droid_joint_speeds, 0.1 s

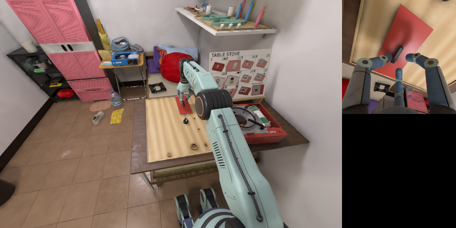R joints 2 54 34 1 81 -90, 662 -23 62, -1 0 -100, 4 100 0, 36, tips 0 -26 147, 22 13 147, -23 13 147. Torso joints 161. Base. Camera 58 194 610, 65 -14 -74, -21 -98 0

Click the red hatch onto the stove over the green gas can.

[0.00, 0.10, -0.05, 0.00, -0.04, 0.00, 0.76, 0.000, 0.021, 0.000, -0.012, -0.012, -0.001, 0.019, -0.007, -0.001, 0.000, 0.000, 0.000, 0.00]
